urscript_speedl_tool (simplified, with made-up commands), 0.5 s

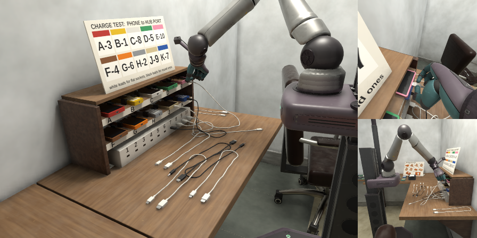R 32 286 1163, -40 88 26, 54 0 84, 1, tips 15 35 107, 18 58 108, 6 46 63, -10 43 56, -22 42 51. Base. Camera 479, -2 37 93, 100 5 0

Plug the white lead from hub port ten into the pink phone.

speedl(in_tool([0.000, 0.000, 0.001, 0.00, 0.00, 0.00]), a=5)
rq_move(255)
set_thumb([0.003, 0.001, 0.000])
set_index([0.000, 0.000, 0.000])
set_middle([0.000, 0.000, 0.000])
set_ring([0.000, 0.000, 0.000])
set_little([0.000, 0.000, 0.000])
set_base([0.000, 0.000, 0.000])
